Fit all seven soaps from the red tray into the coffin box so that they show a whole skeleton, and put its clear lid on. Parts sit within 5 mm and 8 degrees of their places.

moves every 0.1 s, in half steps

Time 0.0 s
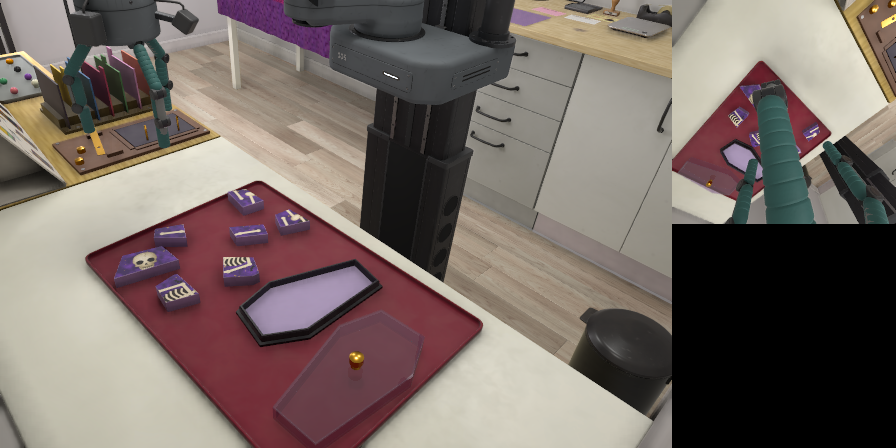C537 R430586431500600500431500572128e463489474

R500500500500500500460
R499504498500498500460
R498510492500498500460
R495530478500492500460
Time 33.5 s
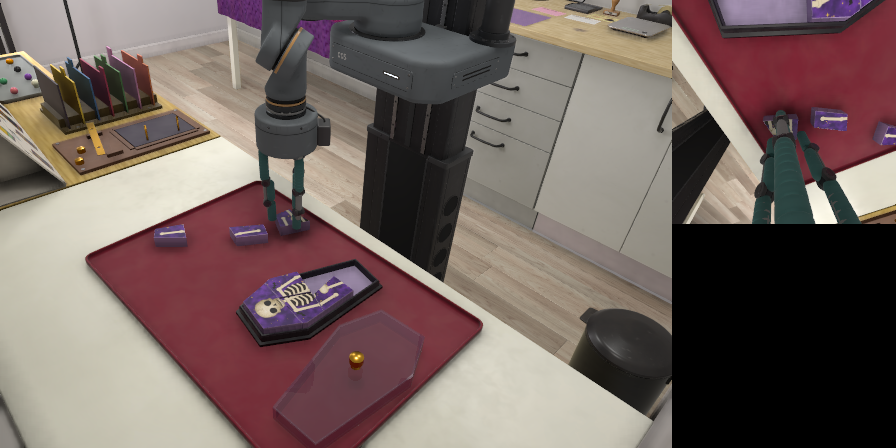C537 R484633445500600500456500410042e484502460

R500496496500504500500
R505486488500514500490
R511468471500532500500
R517454452500552500500
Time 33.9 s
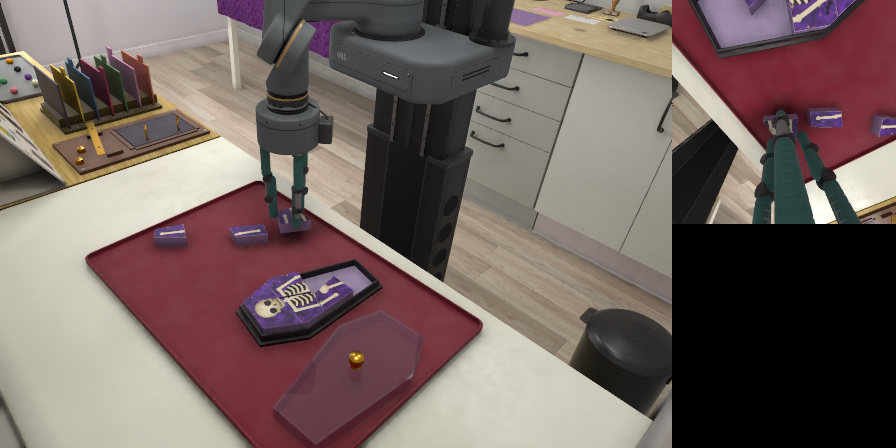C537 R485628441500600500441500419042e485500461

R523450435500568500500
R527458425500578500500
R527474421500584500500
R525492422500584500500
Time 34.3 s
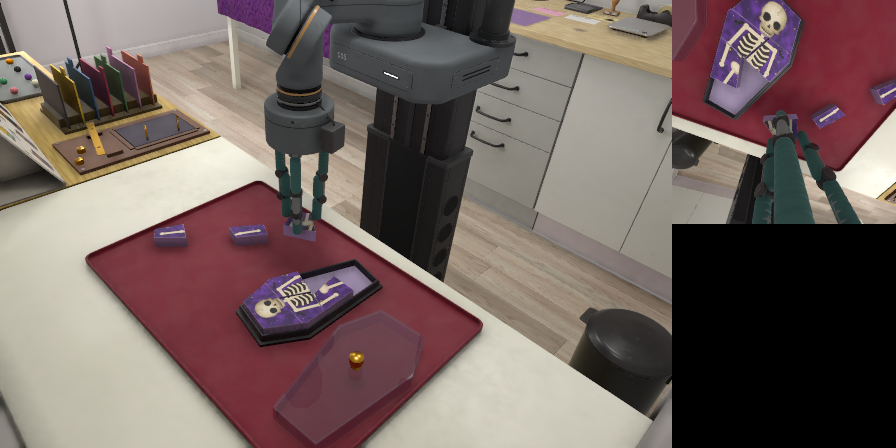C537 R491621425500600500406500465042e490496457

R526504424498584501500
R526512424498582501500
R524518432498574501500
R521520443498562501500e516534466
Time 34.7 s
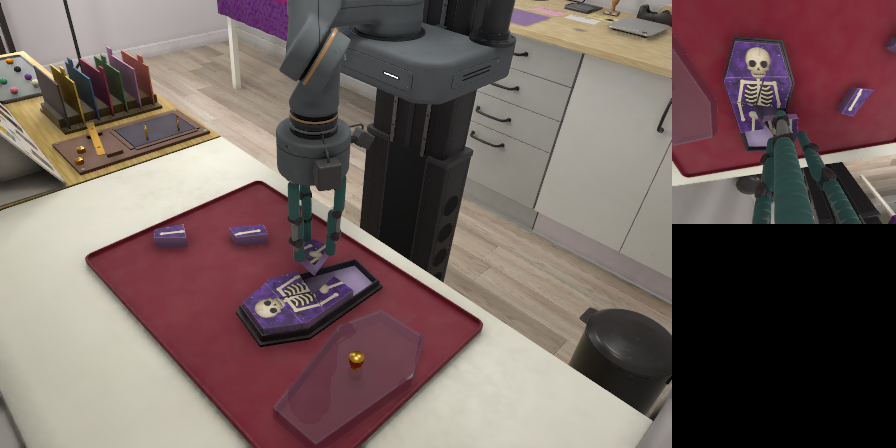C537 R496624410500600501402500522042e494502446

R514514463498540501500
R505506481497522499500
R501502493
hold
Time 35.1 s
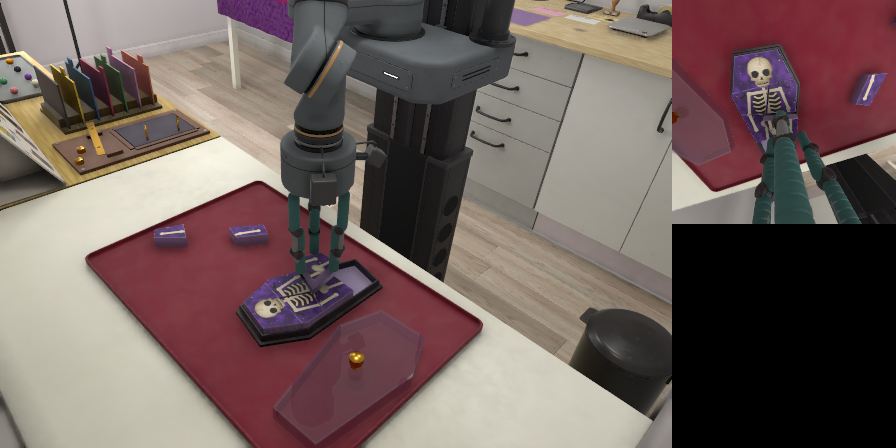C537 R498625406500600500407500536042e495506443

hold
hold
R501504502
R501508502
R500512500
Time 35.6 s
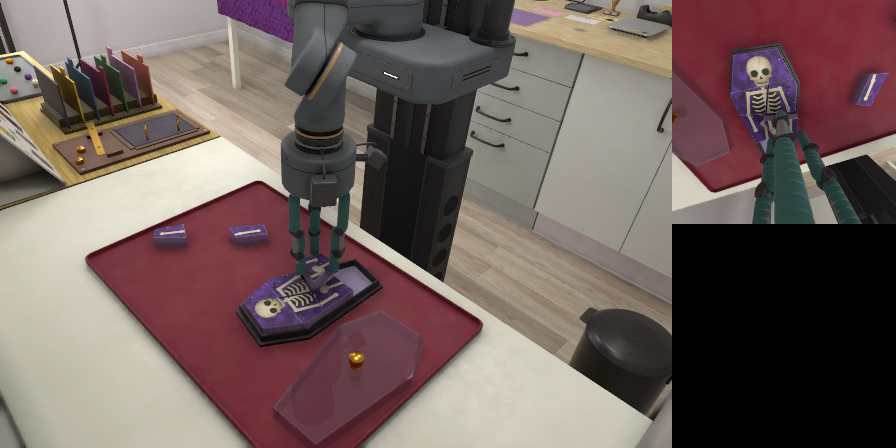C537 R498626406500600500407500536042e495506443

R499512498
R499510498
R501510497
R502510499
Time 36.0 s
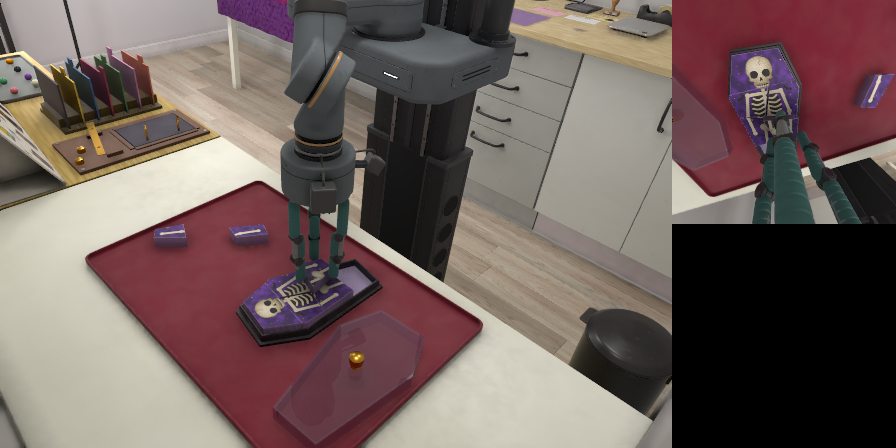C537 R498629406500600500407500536042e495508442

R500510500
R500510500
R500510500
R500508500
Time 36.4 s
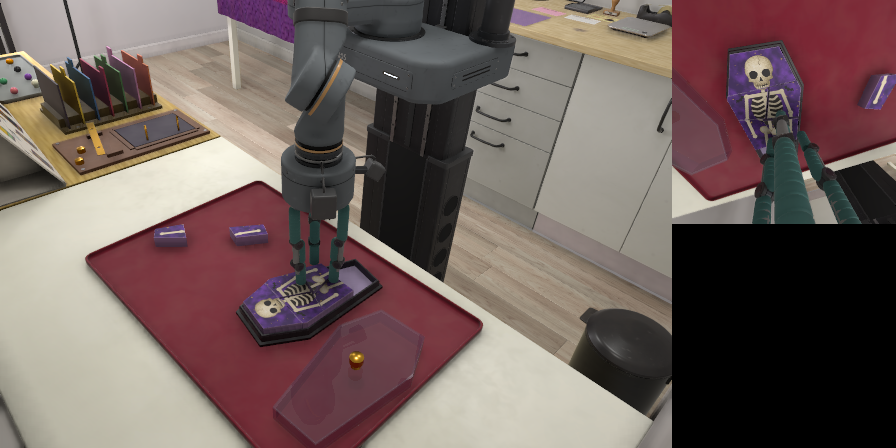C537 R498631406500600500407500536042e496510441

hold
hold
R498502501500500500510
R500502500500500500508
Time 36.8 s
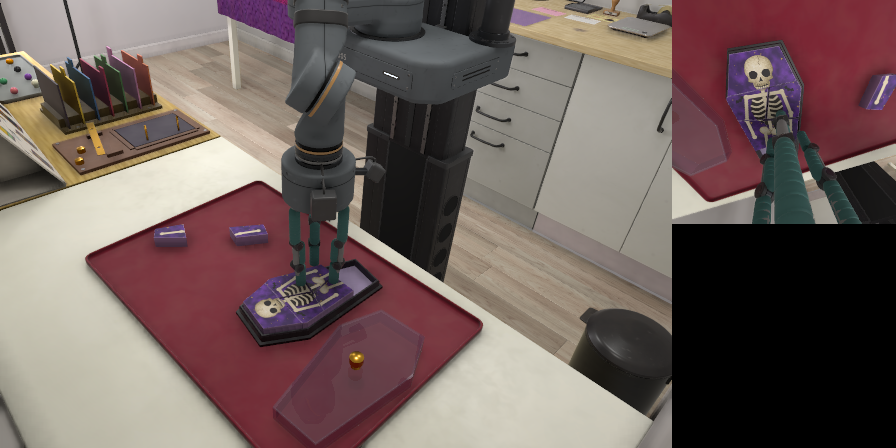C537 R498631406500600499407500536044e496510441

hold
R500502500
hold
hold
R496496505500498500500
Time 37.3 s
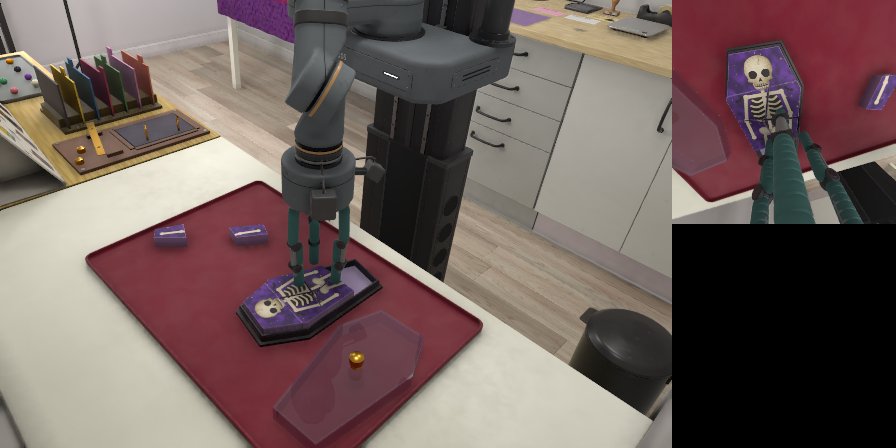C537 R498631406500600499407500536050e495510441

R489488513500492500500
R473474529500482500500
R455466546500474500500
R441472563502466499500
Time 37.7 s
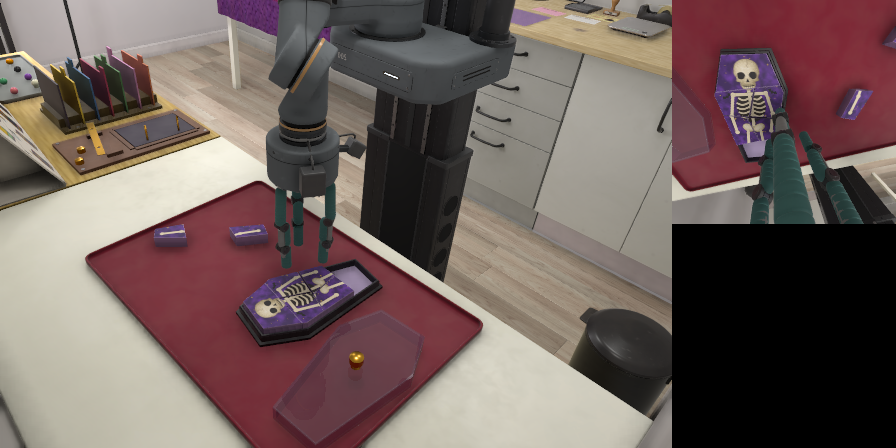C537 R491626413500600499402500522050e491505447

R434486571502460499500
R432502575503458501500
R432512572501458502500
R440516565500460500500
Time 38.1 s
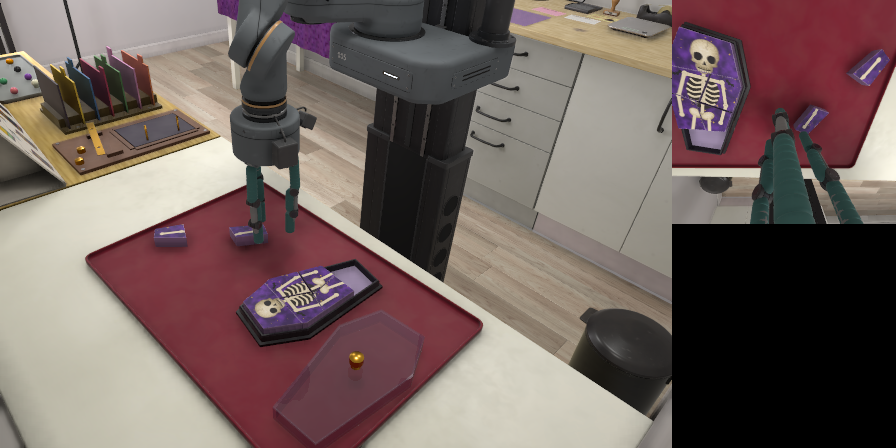C537 R476626429500600499400500490050e481501457

R449518556502468499500
R466514537503480501500
R482508517501490502500
R496504505
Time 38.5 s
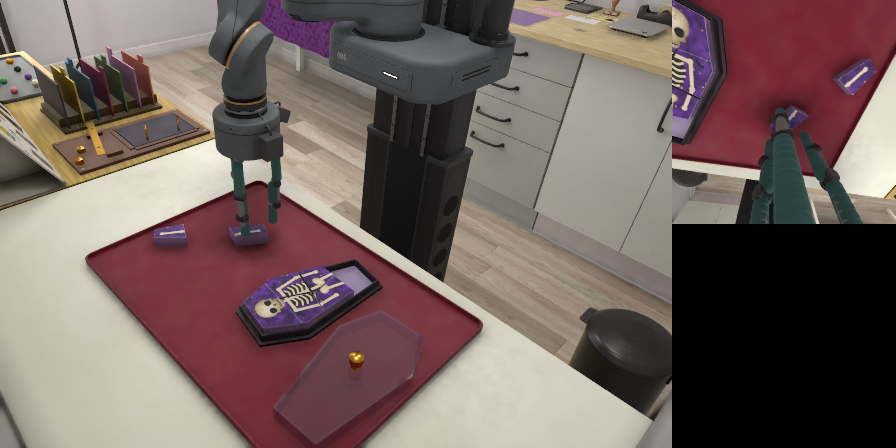C537 R469629435500600499403500477050e475502461

R499502503500498500500
R500500500
hold
hold
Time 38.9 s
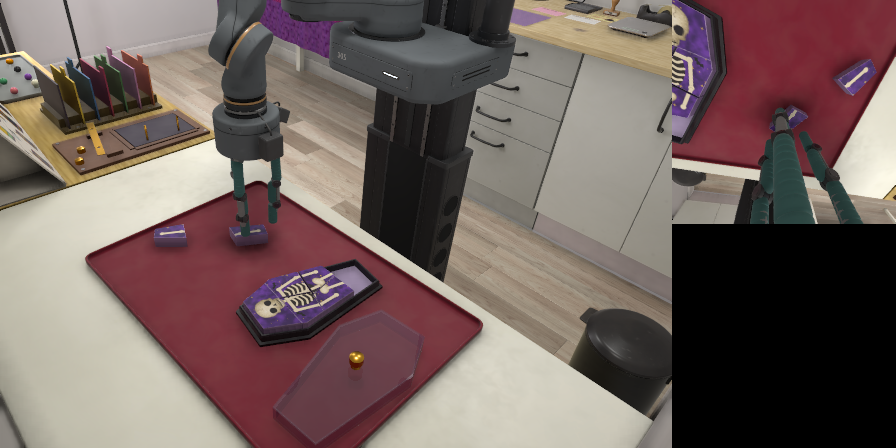C537 R469629435500600499403500476050e475502461

hold
R500508500
R501518502
R500522500
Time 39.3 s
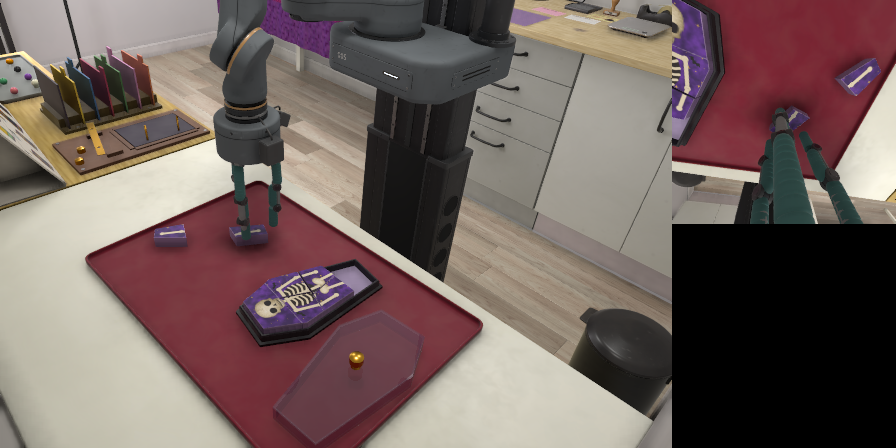C537 R470631436500600500403500476050e475503460

R500518500
R500512500
R500508500500500500479
hold
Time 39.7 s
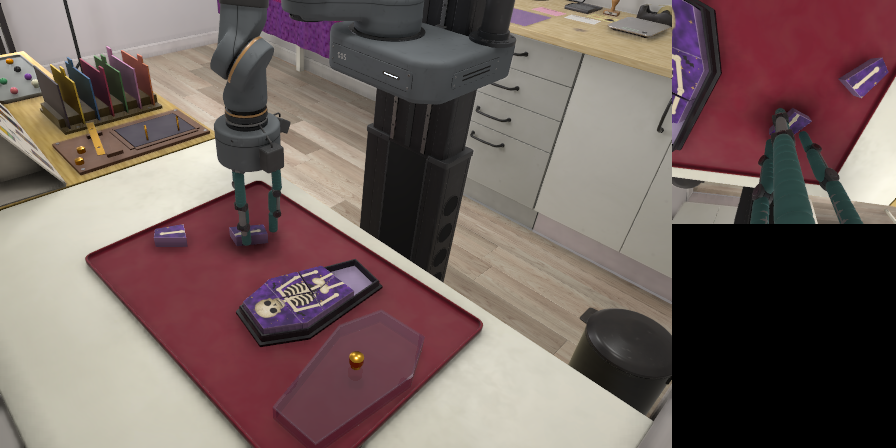C537 R470634435500600500403500477047e474505458

R500502500
R500502500
hold
hold
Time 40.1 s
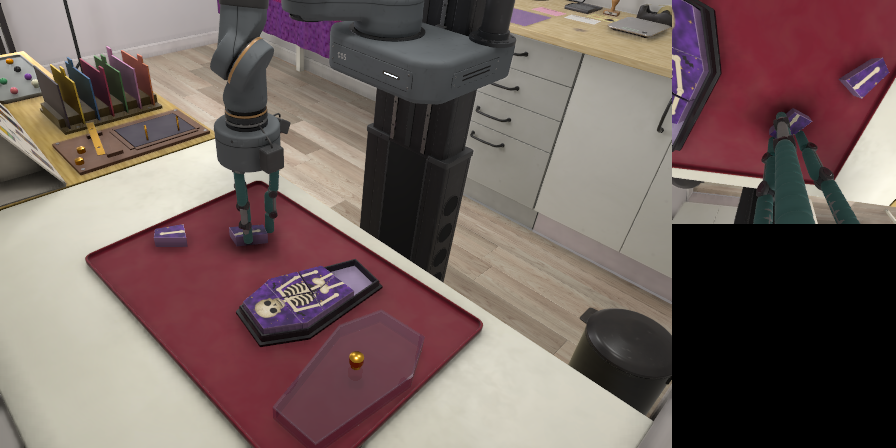C537 R470634435500600500403500477036e474506458

R507494496500498500500
R517484490500496500490
R541468479500494500500
R566454466500490500500
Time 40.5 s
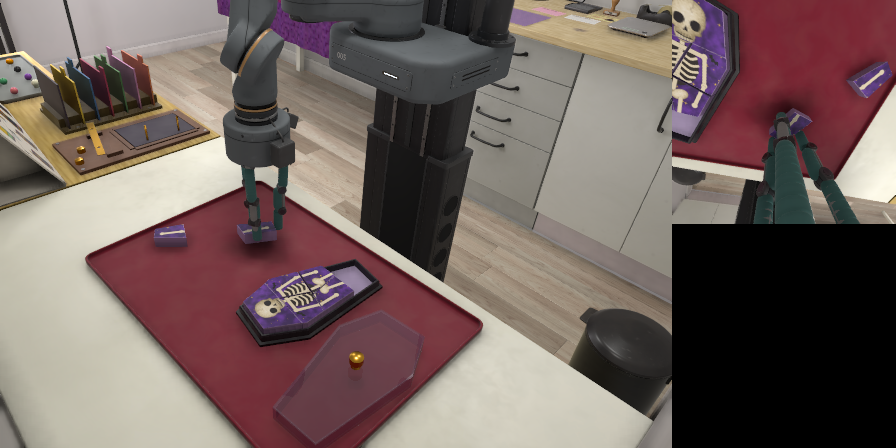C537 R476629432500600499404500473036e478503458

R587452454501488502500
R599458447502486499500
R604480445502484499500
R601502446500484500500
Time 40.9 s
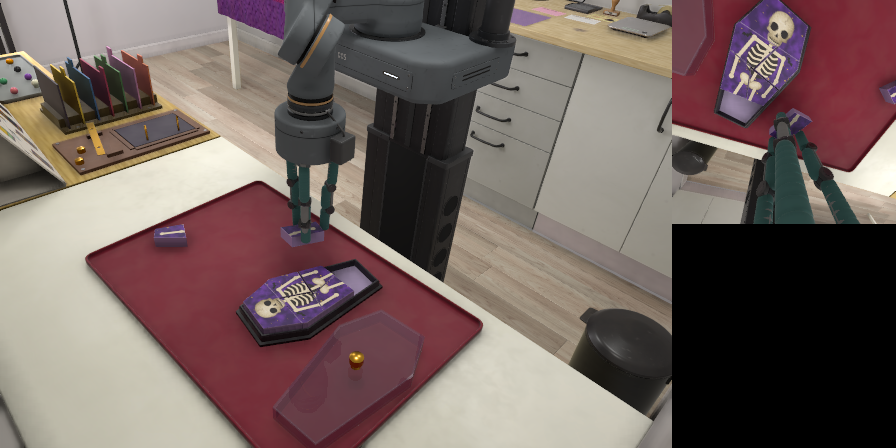C537 R497622421500600501407500463036e493498454

R590516452499486498500
R577520457499488498500
R549516473e530524484
R524508486497496499500e514514497
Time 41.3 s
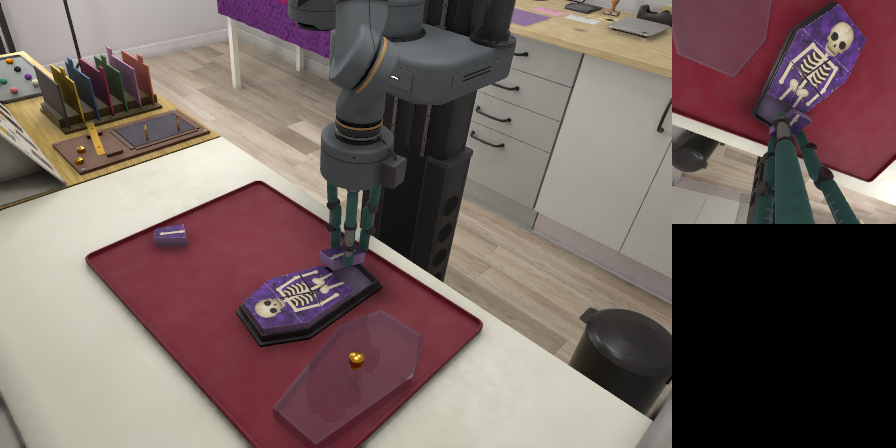C537 R511626414500600501410500456036e504503446

R507502496
hold
hold
hold
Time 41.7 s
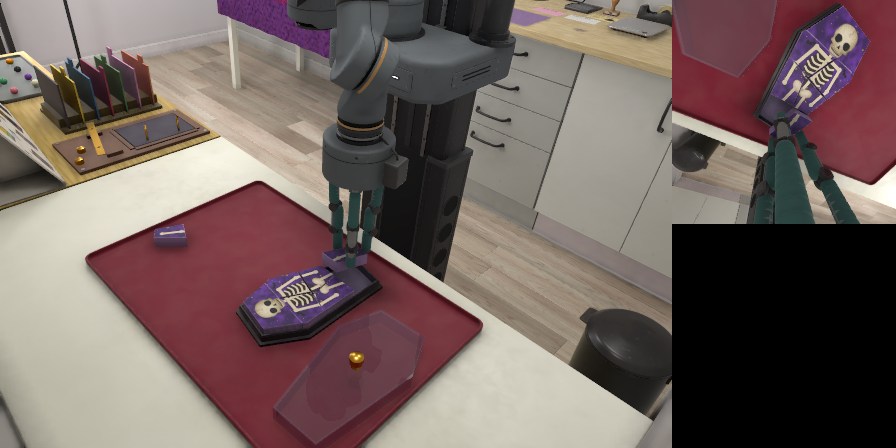C537 R512626413500600499410500455036e504503446

R500502500
R500506500
R500510500
R499512498
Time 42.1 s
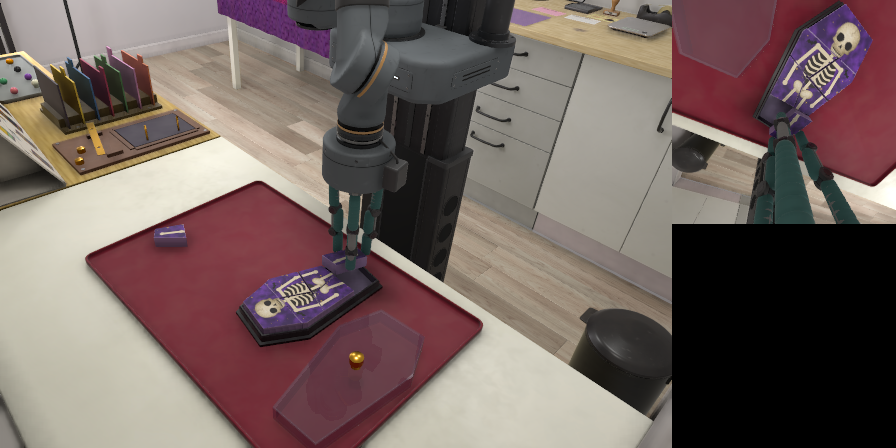C537 R512628413500600500410500455036e504504446

R499512498
R500510500
R500510500
R500510500
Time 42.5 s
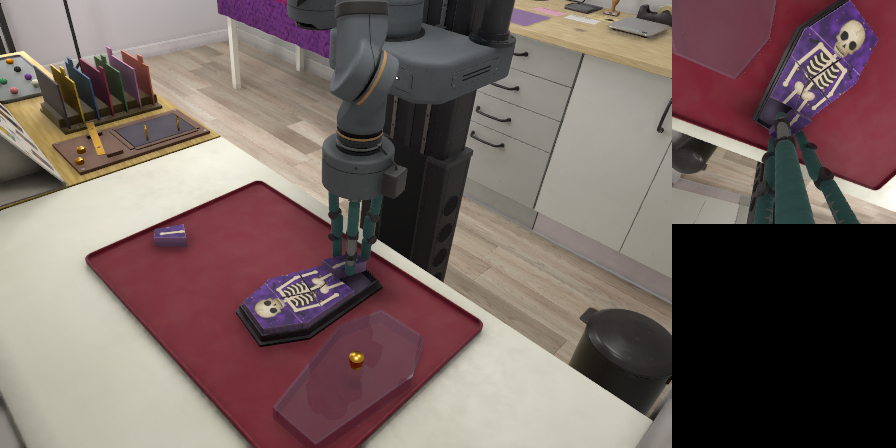C537 R512630413500600500410500456036e504506444

R500512500
R500512500
R498510501
R498506501
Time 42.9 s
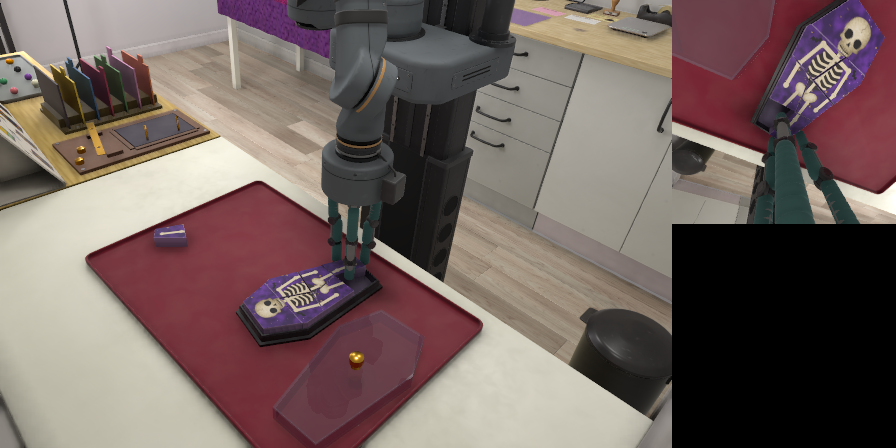C537 R511633413500600500410500456036e505508443

R500504500
hold
hold
R500502500500498500510
R500502500500498500507
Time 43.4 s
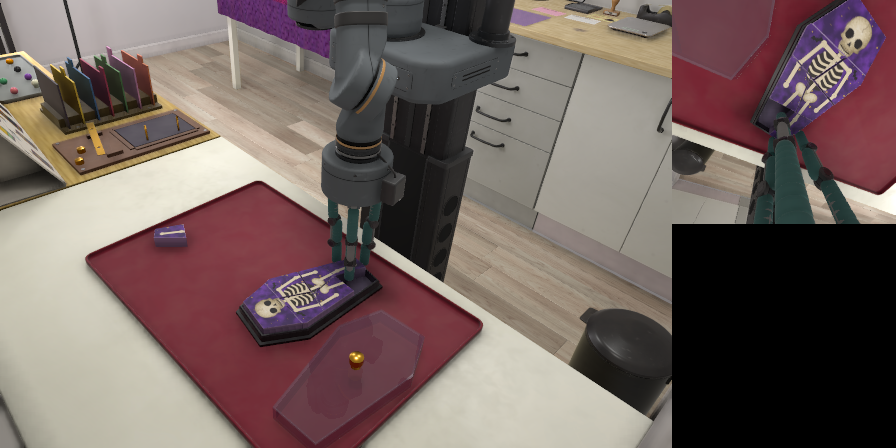C537 R511633413500600500411500455036e505508443

hold
R500500500
hold
hold
R500494500
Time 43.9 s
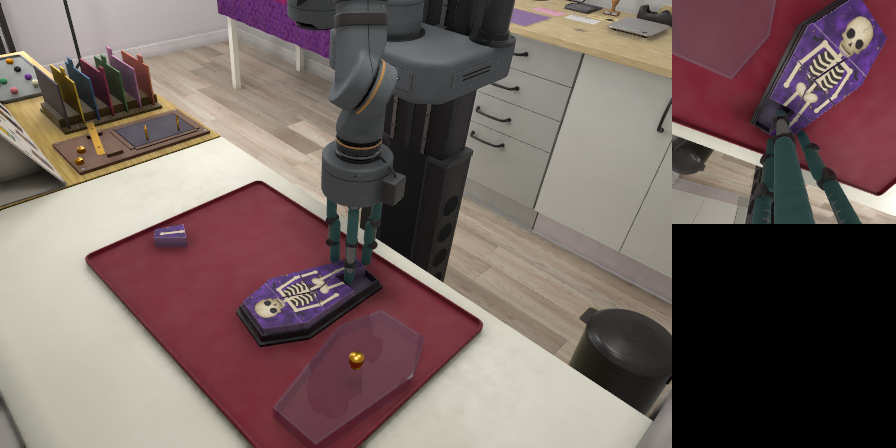C537 R511633413500600500411500455043e505508443

R500486500
R500474500
R497466502500502500506
R482472505
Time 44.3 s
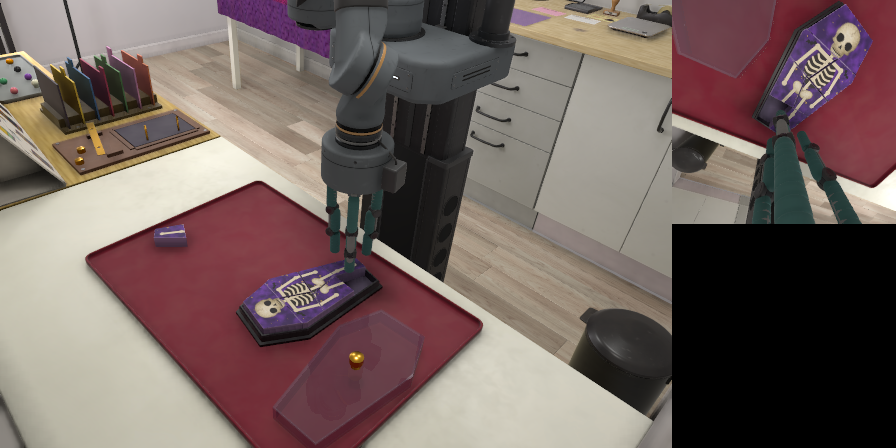C537 R511627413500600499410500455045e504504446

R462484510500504500500
R432494517502506499500
R406500525502508499500
R392500528500510500500
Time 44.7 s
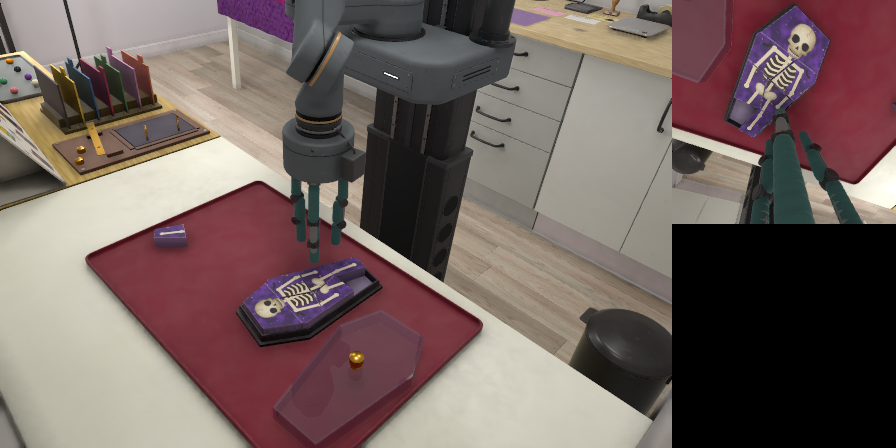C537 R495626417501600500408501460049e495502449

R386500529500510500500
R386500529500510500500
R386502529501510502500
R386500529501510502500
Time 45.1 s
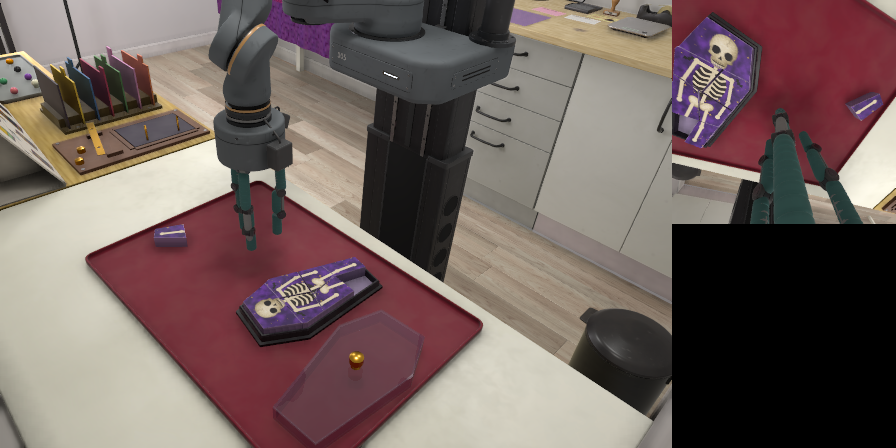C537 R470626424501600500406501467049e478502455

R384500530501510502500
R383502528499510503500
R388508528499510503500
R400512526500510500500
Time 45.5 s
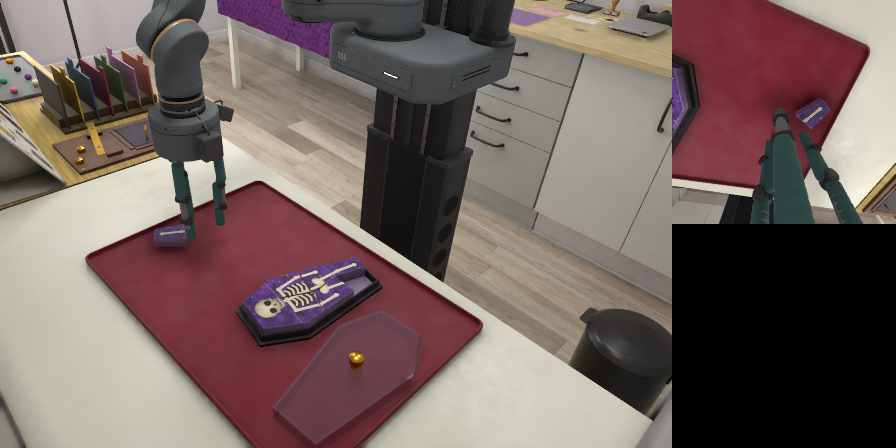C537 R445627430500600500403500474049e463505461

R416512521500508500500
R443510513499506503500
R472506507
R489502501
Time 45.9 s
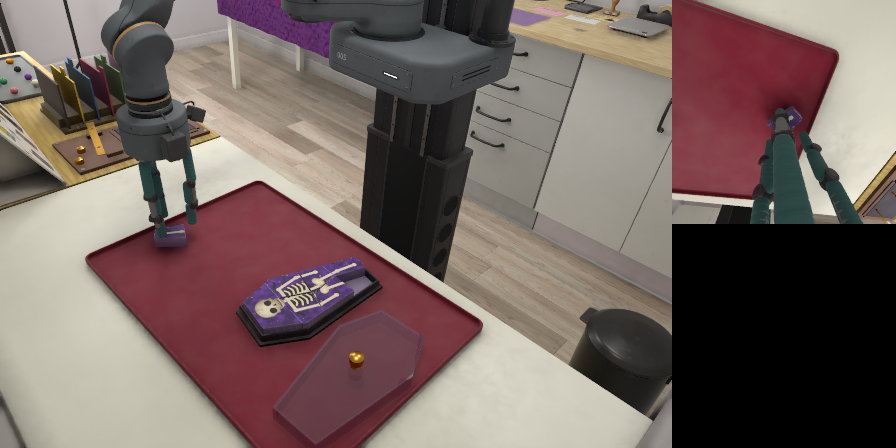C537 R435629432500600500403500477049e455509464

hold
hold
R502500499
hold
hold
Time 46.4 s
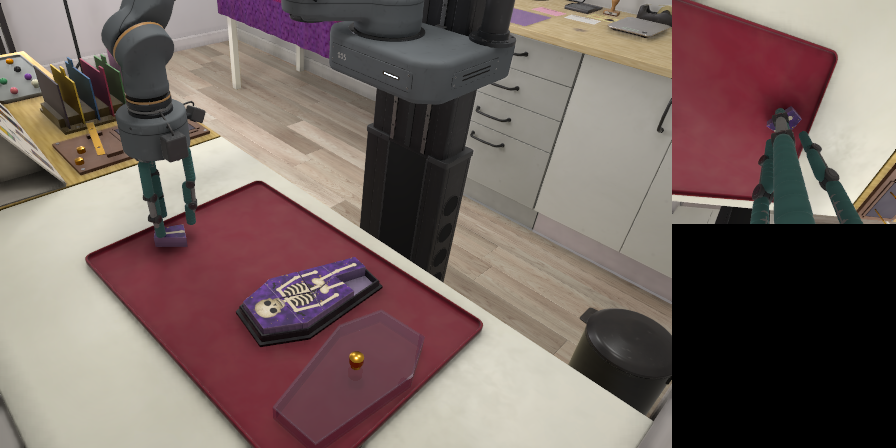C537 R435629432500600500403500477049e454509464

R502500499
hold
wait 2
R500506500
R500514500
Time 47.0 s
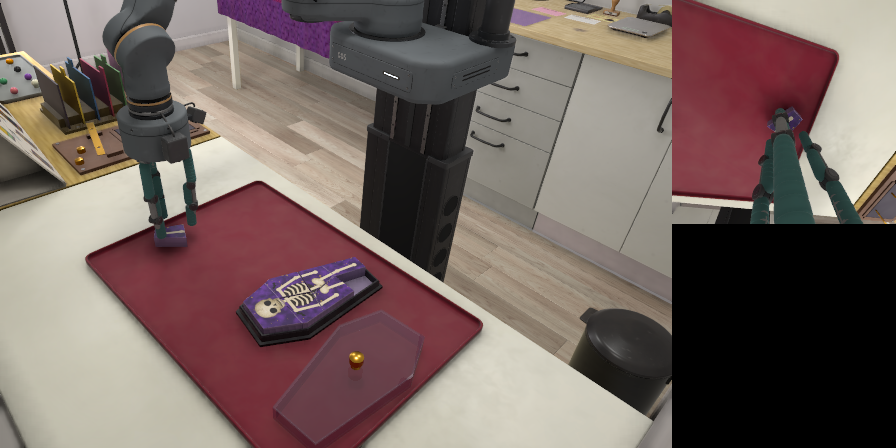C537 R435630432500600500403500477049e455509464

R500518500
R500518500
R500512500
R500506500500500500481
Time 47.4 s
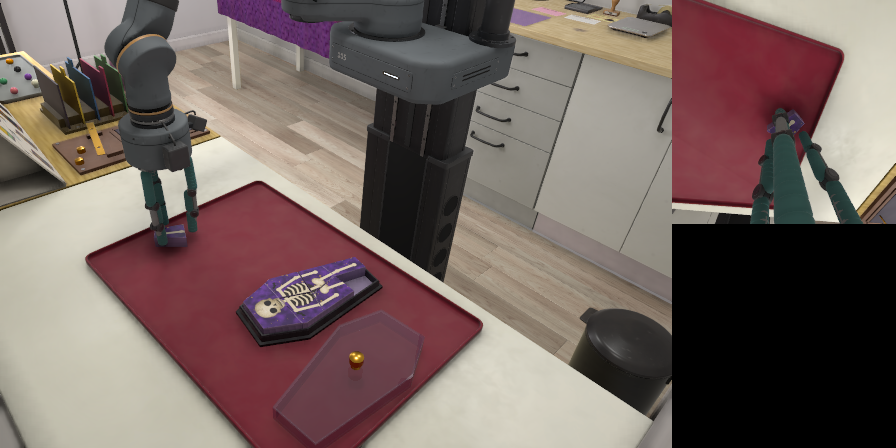C537 R435633432500600500403500477049e454511462

hold
R500502500
hold
hold
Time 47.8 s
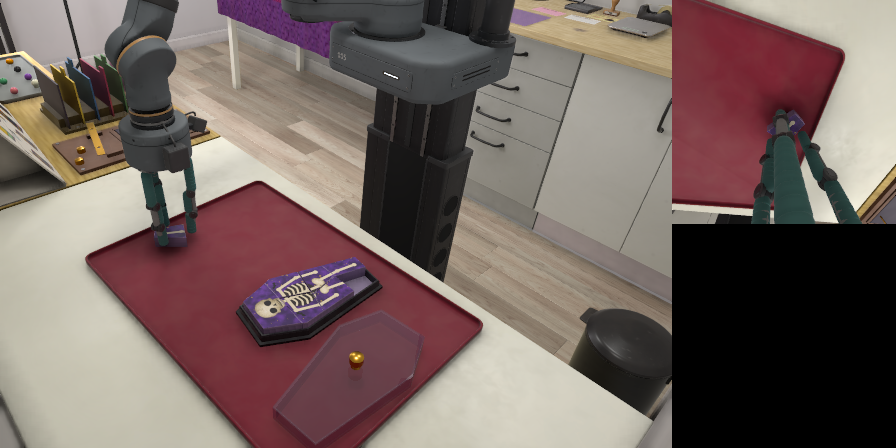C537 R435633432500600500403500477042e454512462

hold
hold
hold
hold
R500500500500500500490
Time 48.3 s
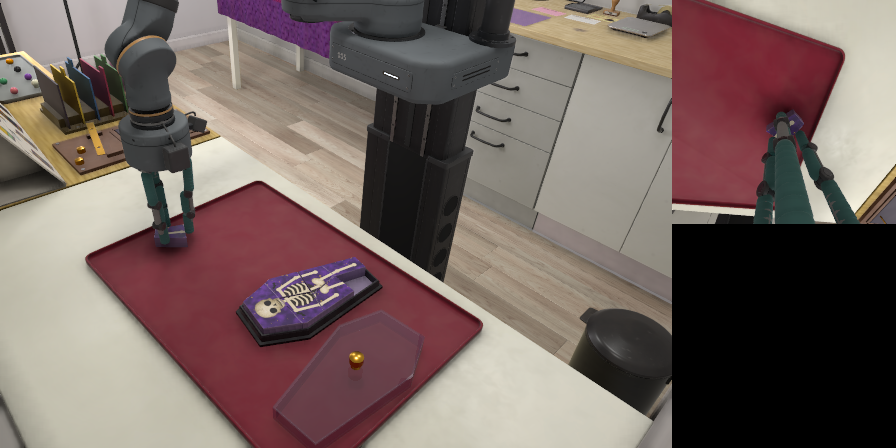C537 R435633432500600500403500477037e454512462

hold
R498500501
hold
hold
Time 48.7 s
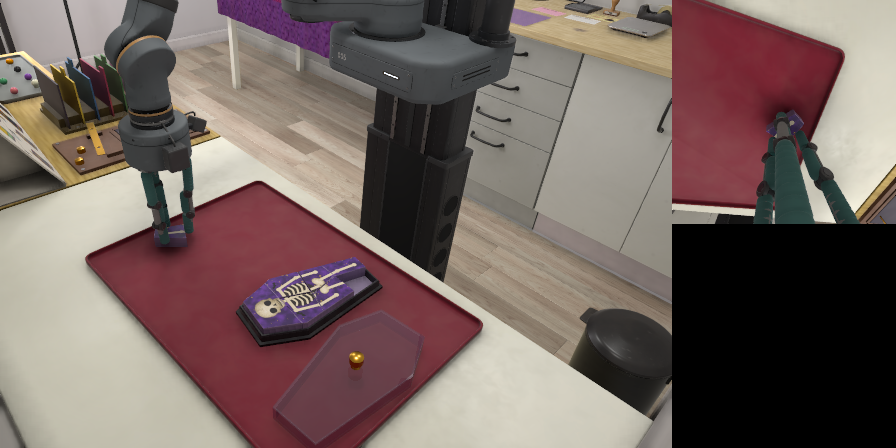C537 R435633432500600500403500477037e454512462

hold
hold
hold
R506494499500504500500
R516484496500514500500
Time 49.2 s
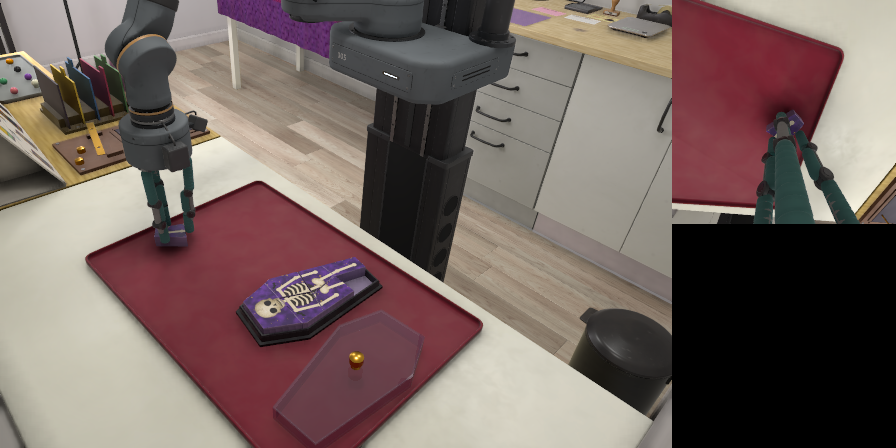C537 R435632432500600499402500480037e454511462

R538466486500536500500
R561452478500558500500
R580450472502578499500
R590458468502588499500e562466488
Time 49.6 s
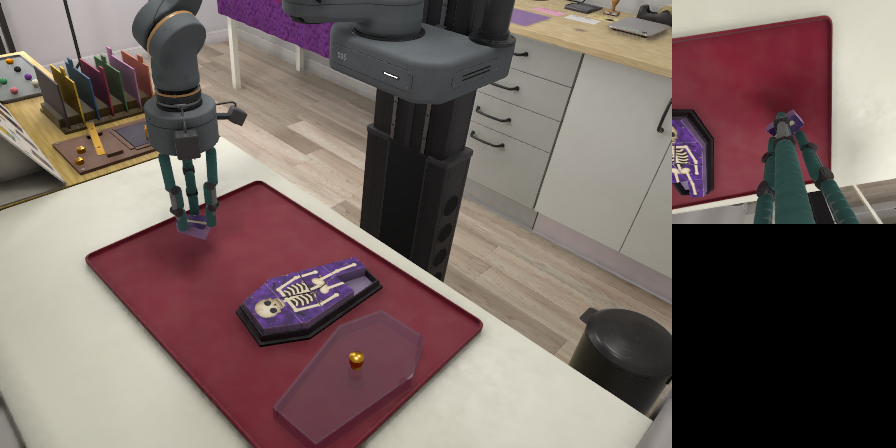C537 R449623427499600499404500527037e463503461

R593474466502594499500
R594488468501596497500
R592496465499594498500
R592500465500594500500
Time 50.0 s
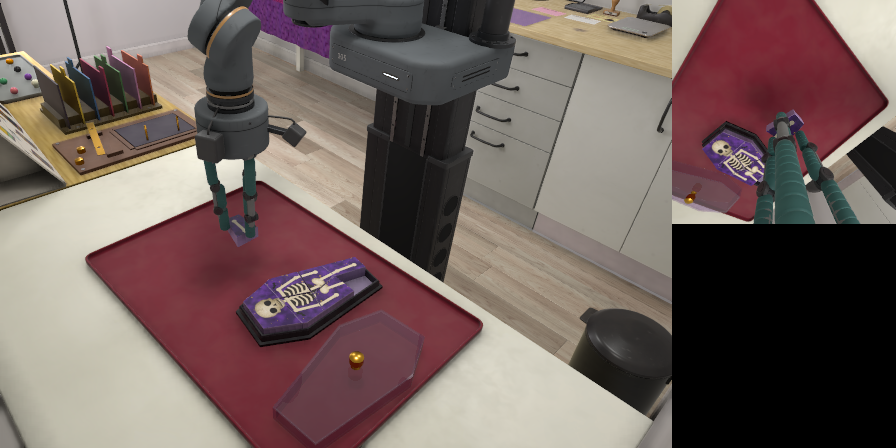C537 R470620420500600500443500582037e476499456

R593502466500594500500
R593500466499594498500
R593500466499596498500
R592502467500596500500
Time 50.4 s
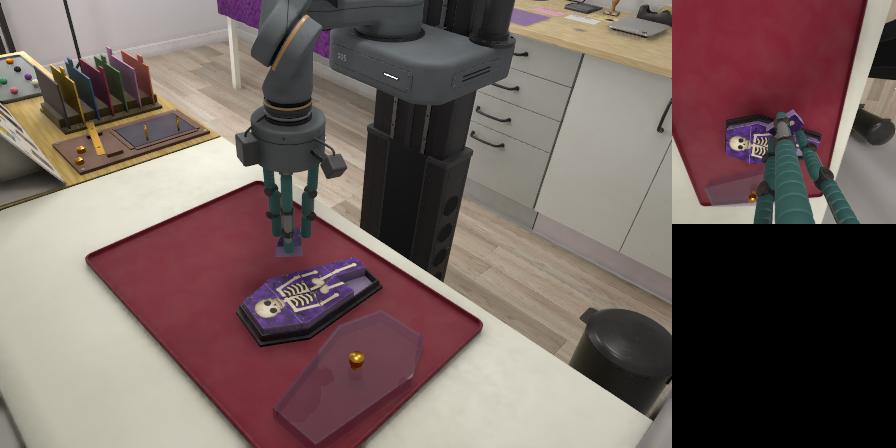C537 R490620413500600500511500599037e489499449

R593508466500594500500
R593514466500592500500e560520471
R584518470500584500500
R568520478500572500500
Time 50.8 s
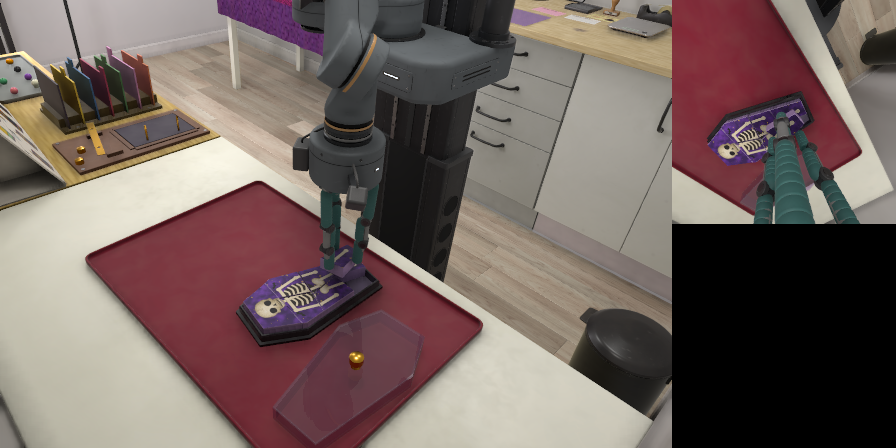C537 R509624406500600501568500573037e502502442

R544516485497548499500
R523508492497524499500
R508502498499510498500
hold
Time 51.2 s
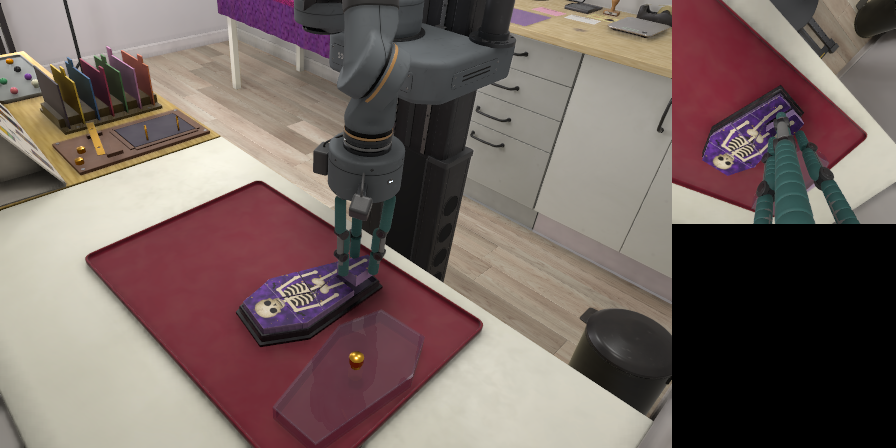C537 R514625405500600500580500560037e507504440

hold
hold
hold
R500504500
